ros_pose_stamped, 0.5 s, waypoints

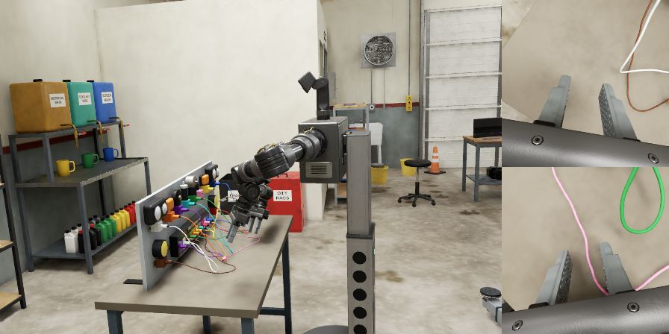R 424 17 868, 21 42 -88, 89 -46 0, 33. L 350 505 1003, 37 22 -91, 50 -86 0, 33. Base. Camera -303 2064 1584, 33 -93 -17, -95 -32 -5
right_pose: {position: {x: 0.4241, y: 0.0174, z: 0.8683}, orientation: {x: -0.828, y: -0.506, z: -0.206, w: 0.126}}
right_gripper: {position: 0.0325}
left_pose: {position: {x: 0.3504, y: 0.5053, z: 1.0031}, orientation: {x: -0.943, y: -0.253, z: -0.210, w: 0.058}}
left_gripper: {position: 0.0332}
base: {forward: 0.0000, left: 0.0000, turn_left: 0.000}

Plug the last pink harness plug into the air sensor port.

right_pose: {position: {x: 0.4345, y: 0.0417, z: 0.8207}, orientation: {x: -0.822, y: -0.515, z: -0.204, w: 0.129}}
right_gripper: {position: 0.0246}
left_pose: {position: {x: 0.3503, y: 0.5055, z: 1.0030}, orientation: {x: -0.943, y: -0.253, z: -0.210, w: 0.058}}
